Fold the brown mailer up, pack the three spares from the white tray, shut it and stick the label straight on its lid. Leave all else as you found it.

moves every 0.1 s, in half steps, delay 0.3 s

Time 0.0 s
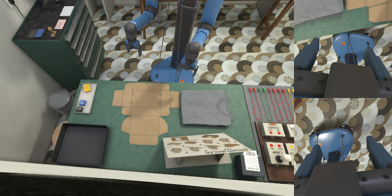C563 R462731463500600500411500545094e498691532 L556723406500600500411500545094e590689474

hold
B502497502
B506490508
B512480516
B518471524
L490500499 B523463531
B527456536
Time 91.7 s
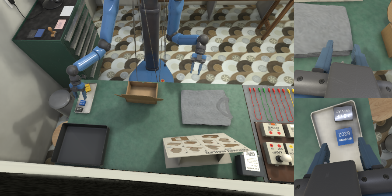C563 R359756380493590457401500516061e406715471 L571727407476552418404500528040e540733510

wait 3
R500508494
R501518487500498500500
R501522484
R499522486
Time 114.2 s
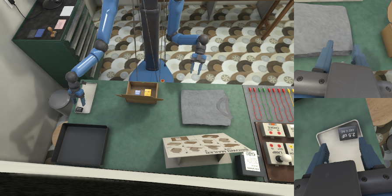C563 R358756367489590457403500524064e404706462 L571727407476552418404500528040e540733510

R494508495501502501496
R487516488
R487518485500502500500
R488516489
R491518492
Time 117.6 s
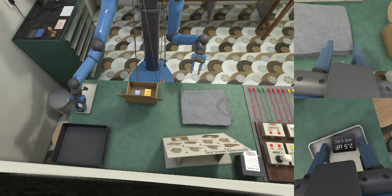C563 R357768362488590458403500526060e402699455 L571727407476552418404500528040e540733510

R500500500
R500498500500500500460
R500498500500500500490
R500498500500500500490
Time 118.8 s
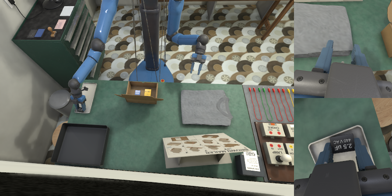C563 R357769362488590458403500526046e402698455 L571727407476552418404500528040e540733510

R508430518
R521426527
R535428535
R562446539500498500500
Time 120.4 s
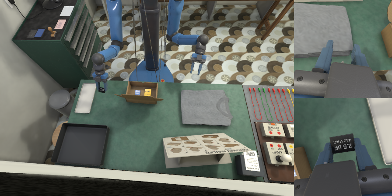C563 R413738390490588454402499520046e431727485 L571727407476552418404500528040e540733510

R600508495501494499500
R597508489501496499500
R596508485503496500500
R596510485503494500500
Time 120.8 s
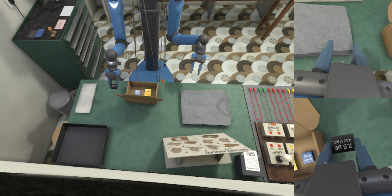C563 R432738393492589455401499517046e437728487 L571727407476552418404500528040e540733510

R593514485501494499500
R580524484501494499500
R563538485501496499500
R539550484
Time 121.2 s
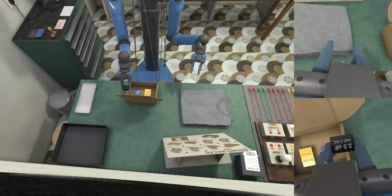C563 R454740390493589456401499514046e444726484 L571727407476552418404500528040e540733510

R516556485
R504558487
R498554490
R497548492
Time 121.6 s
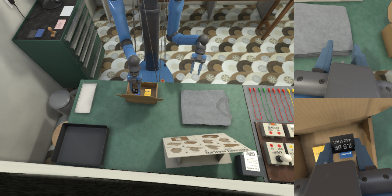C563 R466749386494590457401499512046e447726483 L572727407476552418404500528040e540733510

R498542490
R500536492
R500530494
R498526496
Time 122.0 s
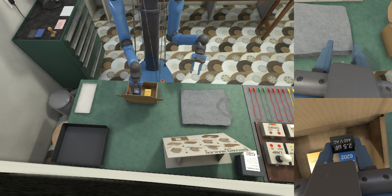C563 R465761384495590457401500512046e446726484 L571727407476552418404500528040e540733510

R497524497
R499514499
hold
hold
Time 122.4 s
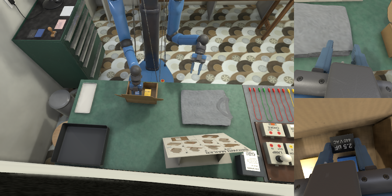C563 R465768382495590456401500512046e446726484 L571727407476552418404500528040e540733510

R500500500500500500513
hold
hold
hold
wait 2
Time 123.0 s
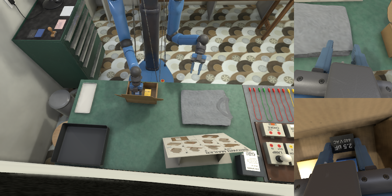C563 R465769382495590456401500512055e446726484 L571727407476552418404500528040e540733510

R501488501
R500468503497500500500
R500450506492500500500
R502442510489500500500
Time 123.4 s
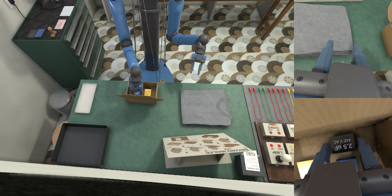C563 R465768382495590456401500512059e446726484 L571727407476552418404500528040e540733510

R502434513487500502500
R501424514485500502500
R492422520480498504500
R476424529478498504500
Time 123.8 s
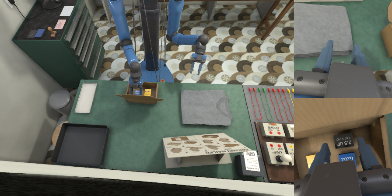C563 R466753385494585448401500512059e446727487 L571727407476552418404500528040e540733510

R449436537476498502500
R424460541475496501500
R407478545475494501500
R403486546473494502500
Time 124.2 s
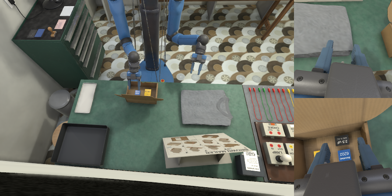C563 R458738391494575434400500510059e443730496 L572727407476552418404500528040e540733510

R404486545475494501500
R404486545477494501500
R404486545480496504500
R404486545485496502500
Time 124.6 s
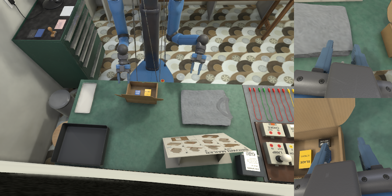C563 R437735401498561421400502504059e436733517 L571727407476552418404500528040e540733510

R404486545492494500500
R404488545496494502500
R404488545499496501500
R404488545501496501500
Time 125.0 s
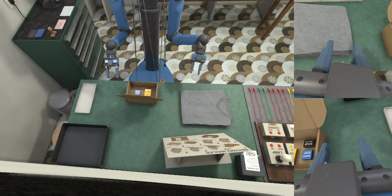C563 R418732410500554416400501500059e440732530 L571727407476552418404500528040e540733510

R404486545501494501500
R404488545501494501500
R424492536
R464496516
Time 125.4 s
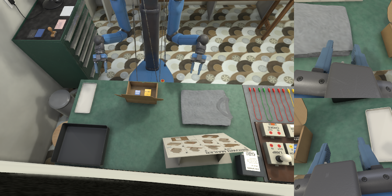C563 R397729420504553415400500496059e442733525 L572727407476552418404500528040e540733510

R492500503
R501500499
hold
R500500500500498500500
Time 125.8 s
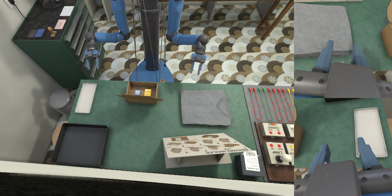C563 R387728425505553415400500494059e439733520 L571727407476552418404500528040e540733510

hold
B503500500
B507500500
B508500500
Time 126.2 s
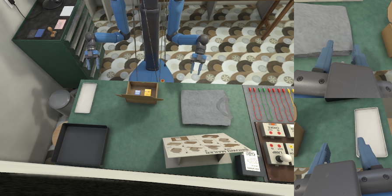C563 R387728425505553415400500494059e439733520 L571727407476552418404500528040e540733510

hold
hold
hold
R528480490504508469469 L467492486501518499488
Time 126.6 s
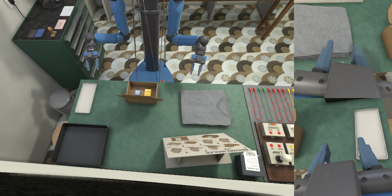C563 R387728422505553416400500494059e439733517 L571728404476552418404500528040e540733507

R557464468512514437500 L435490462504536496500
R568460456514516426500 L424492449504544496500
R566462455515516424500 L424494446506546497500
R565460459517514426500 L423490451506544497500
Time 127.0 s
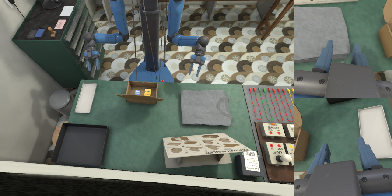C563 R393724420513554417403523499059e435733515 L564726401467554422408501540035e543733503

R562460459518514427500 L423488456504544496500
R555466455525514428500 L425488458504544496500
R547472446533512429500 L427488455507544495500
R540480436541508435500 L433494452510544495500
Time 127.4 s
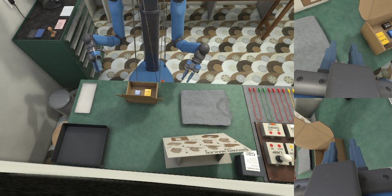C563 R407715410533552421430569517028e428732506 L547725389445558440427501568028e551731487

R533484432546504439500 L441498451513542498500
R528486431547504440500 L453502454515540498500
R528486434550504440500 L460504458517540496500
R527486435550502440500 L467504459515536498500
